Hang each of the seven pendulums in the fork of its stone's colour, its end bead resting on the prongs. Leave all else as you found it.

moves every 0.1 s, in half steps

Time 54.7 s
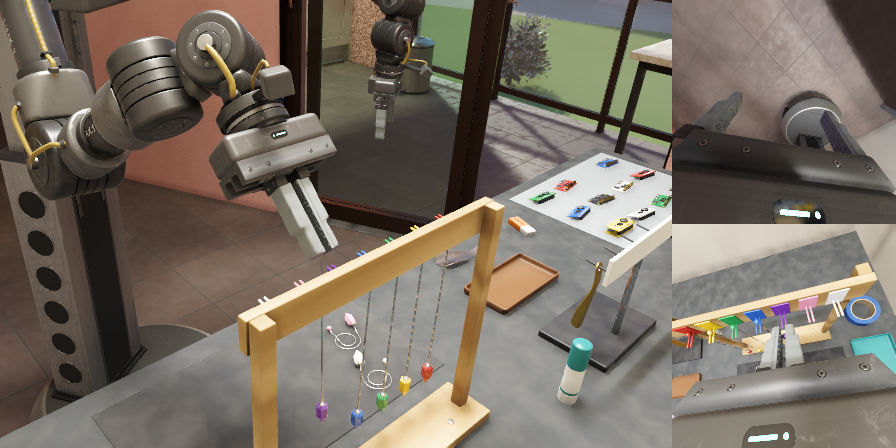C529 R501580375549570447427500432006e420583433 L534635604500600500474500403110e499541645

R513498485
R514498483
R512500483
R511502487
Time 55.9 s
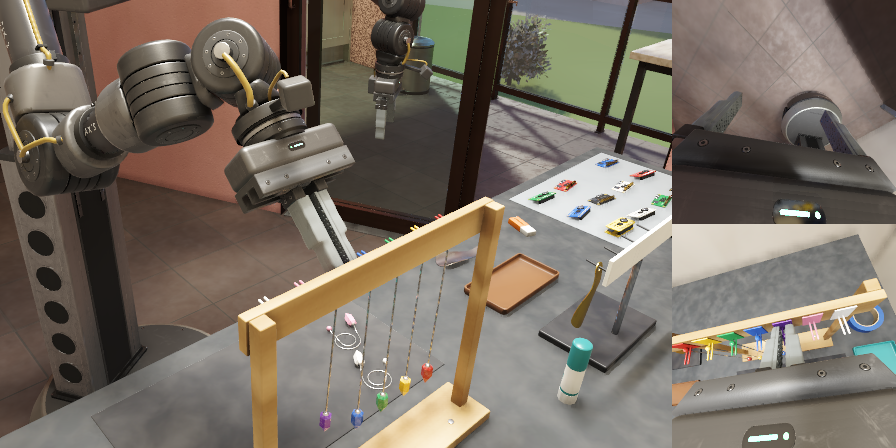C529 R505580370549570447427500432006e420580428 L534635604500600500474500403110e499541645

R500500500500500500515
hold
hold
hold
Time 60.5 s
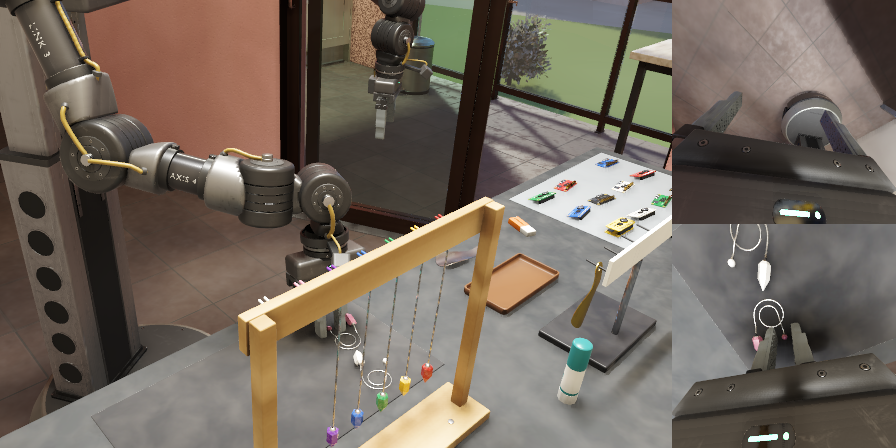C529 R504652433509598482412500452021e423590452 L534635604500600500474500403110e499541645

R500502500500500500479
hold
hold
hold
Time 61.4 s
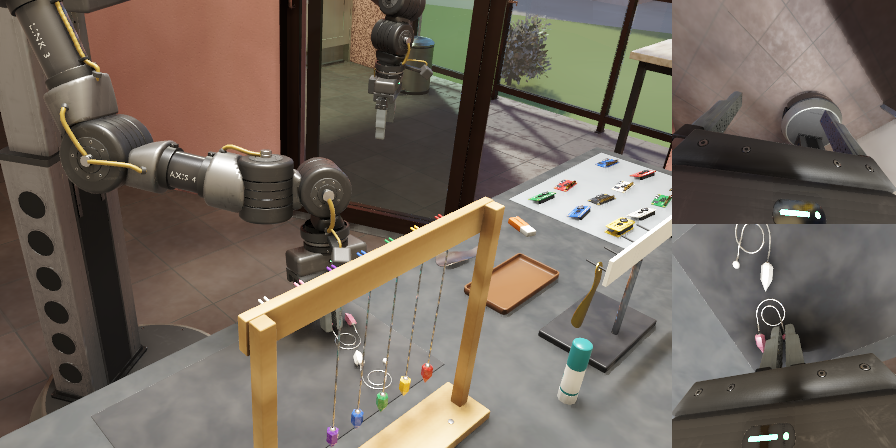C529 R504649433510598482412500452006e423590453 L534635604500600500474500403110e499541645

R511424509489498491500
R519402514483496488500
R524390516480496484500
R526384518478494482500
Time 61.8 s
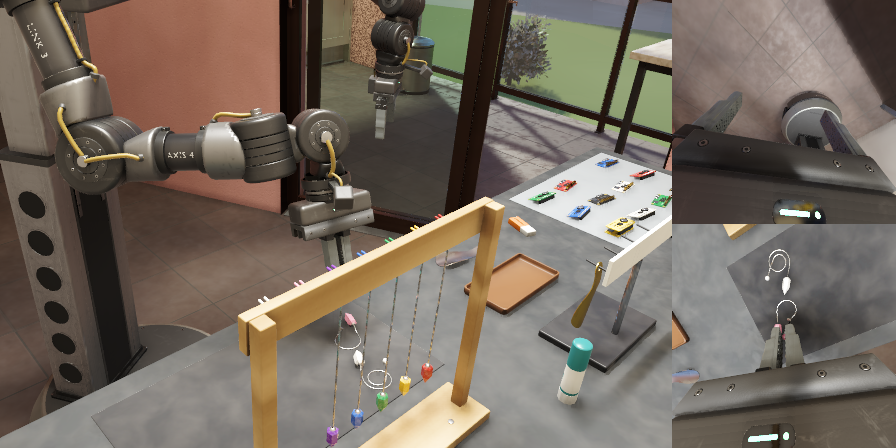C529 R508629436520594471414503450006e421591453 L534635604500600500474500403110e499541645

R526386518478494480500
R521384514476494480500
R515384509476496480500e517482468
R508386503476496482500e518482472
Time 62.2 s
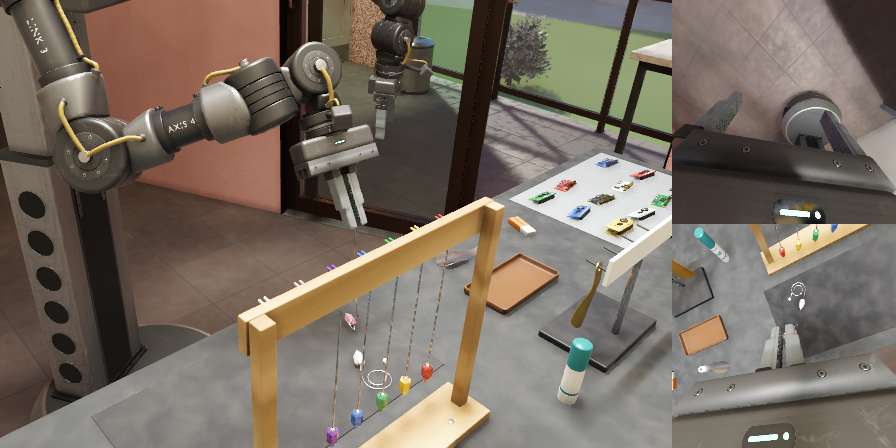C529 R512606439534584458416507446006e423588446 L534635604500600500474500403110e499541645

R504386498478494482500e517480470
R497392486478494484500e511478465
R491402473478496484500e507478463
R486424453483496489500e495486466
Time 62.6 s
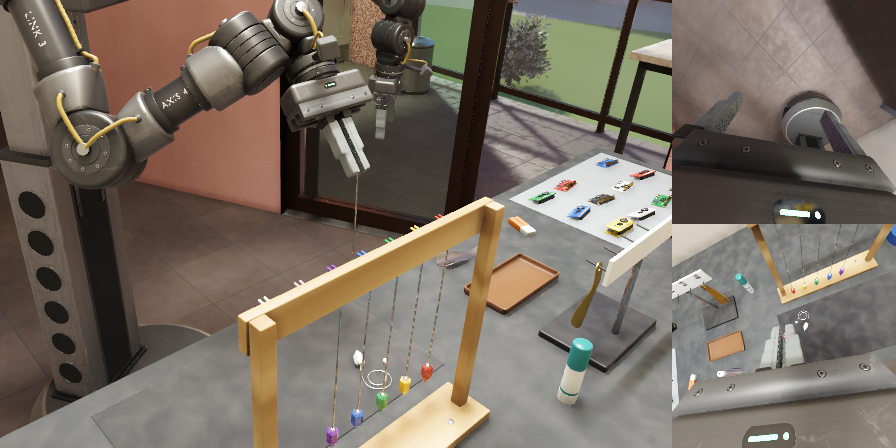C529 R511585435545572448419508441006e425584440 L534635604500600500474500403110e499540645

R484448435489496495500e484494473
R478474418494496499500e468504477
R473488404496496500500e458508482
R468498394496496502500e455512488
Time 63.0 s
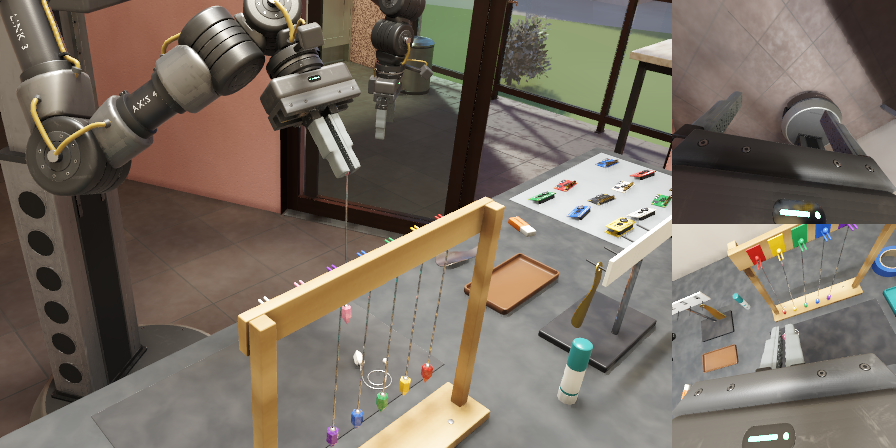C529 R506580418547570447421506438006e420584436 L534635604500600500474500403110e499541645

R468498390496496502500e461512495
R468500390496496502500
R470500390496496502500
R470500392496496502500
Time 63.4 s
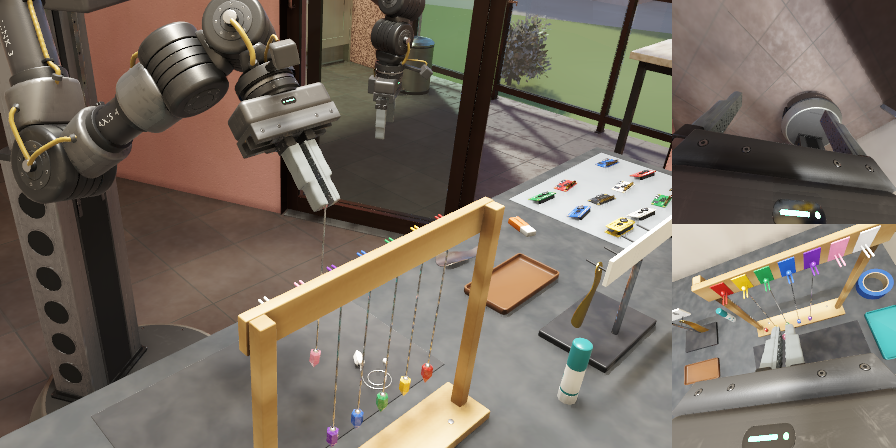C529 R500580397548570447423503436006e414587437 L534635604500600500474500403110e499541645

R470500392498496502500
R471500396498496500500
R473500406496496500500
R477500422496496502500
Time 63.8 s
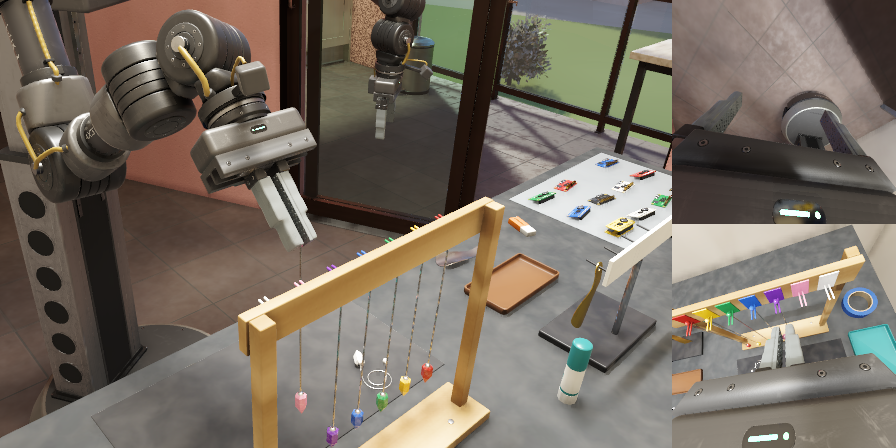C529 R495580377549570447426501433006e417588440 L534635604500600500474500403110e499541645

R482498437498496502500
R490500459
R494498476498500500500
R497498488
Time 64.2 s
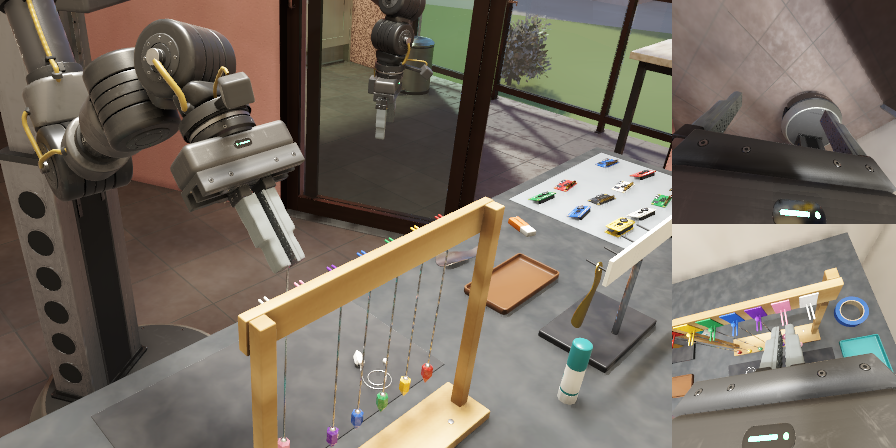C529 R493580369549570447426500432006e420586439 L534635604500600500474500403110e499541645

hold
hold
hold
hold
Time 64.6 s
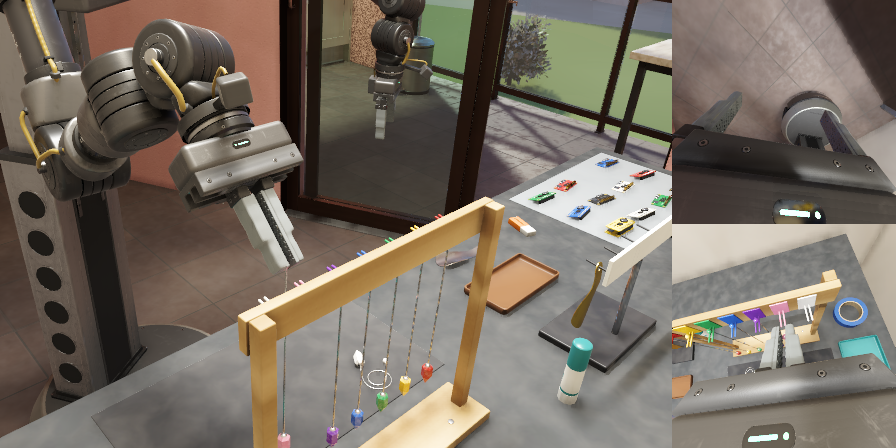C529 R493580368549569447426500432006e420586439 L534635604500600500474500403110e499541645

hold
hold
hold
hold
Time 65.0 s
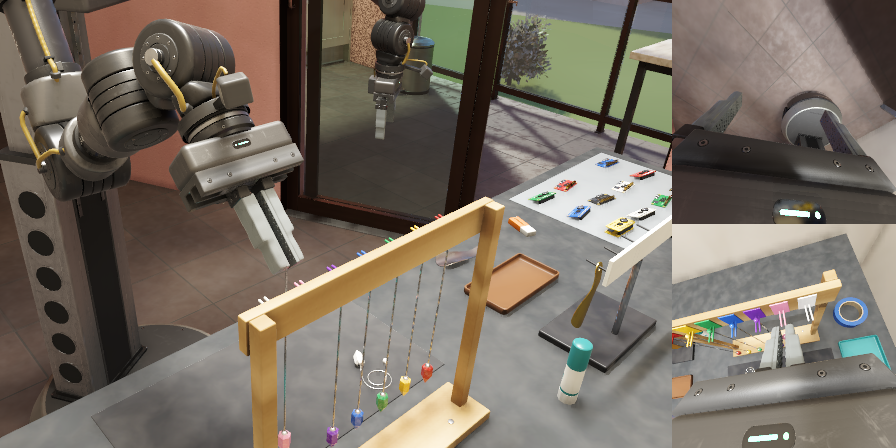C529 R493580368549569447426500432006e420586439 L534635604500600500474500403110e499541645

hold
R504500498
R508498495
R511498489
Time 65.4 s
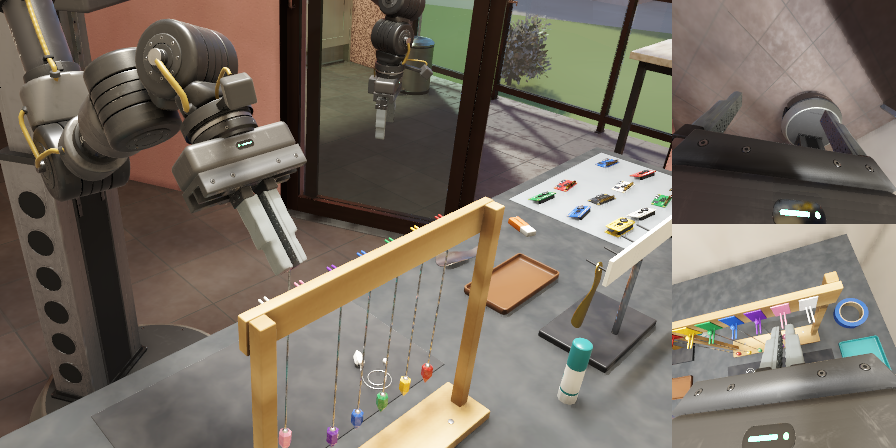C529 R494580368549570447426500432006e420586438 L534635604500600500474500403110e499541645

R515500487
R514500483
R514500483
R513500487500498500500
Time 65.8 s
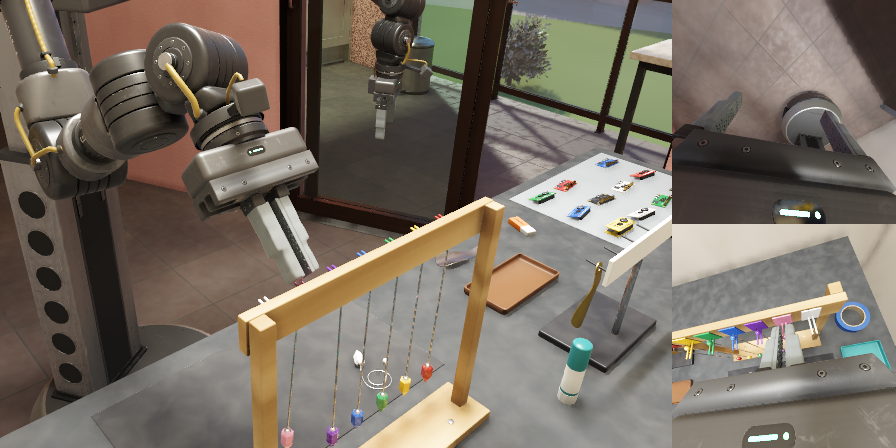C529 R497580365549570447426500432006e420583434 L534635604500600500474500403110e499541645

R509502489
R505502493
R502502496
hold
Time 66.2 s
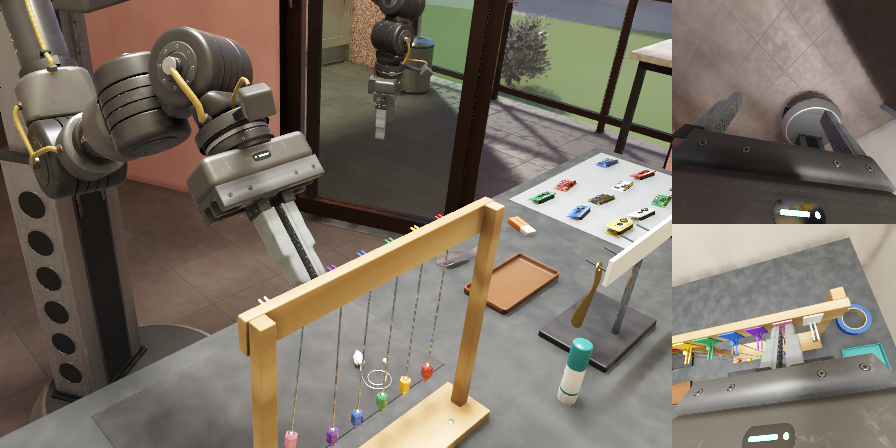C529 R498580363549570448427500432006e421582433 L534635604500600500474500403110e499541645

R500502500
hold
hold
hold
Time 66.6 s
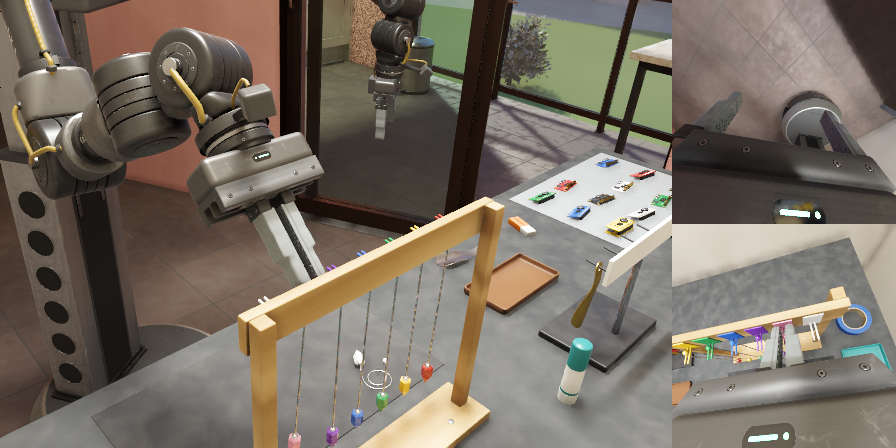C529 R498581363549570447427500432006e420582433 L534635604500600500474500403110e499541645

hold
hold
R500500500500500500515
hold
